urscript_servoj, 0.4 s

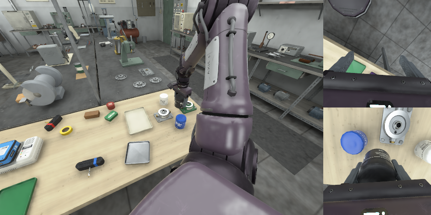R joints -24 147 -45 97 -6 43 -130, 348 -608 133, 0 0 -100, 96 -30 0, 68. L joints 3 129 12 121 -80 41 128, 363 358 278, 0 0 -100, 0 100 0, 110. Torso joints 673. Base. Head -54 41. Camera 103 -71 592, 44 -61 -66, -81 -59 0
servoj([-0.4102, 2.5597, -0.7824, 1.6877, -0.1026, 0.7517, -2.2750]) # right
rq_move(98) # right
servoj([0.0566, 2.2564, 0.2174, 2.1039, -1.3973, 0.7161, 2.2262]) # left
rq_move(0) # left
set_torso([0.673])
set_base([0.000, 0.000, 0.0000])
set_head([-0.9400, 0.7158])

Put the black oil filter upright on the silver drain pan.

servoj([-0.1687, 2.4816, -0.5106, 1.9694, -0.5612, 0.5751, -2.2925]) # right
rq_move(121) # right
servoj([0.0569, 2.2563, 0.2174, 2.1032, -1.3976, 0.7169, 2.2261]) # left
set_base([0.000, 0.000, 0.0003])
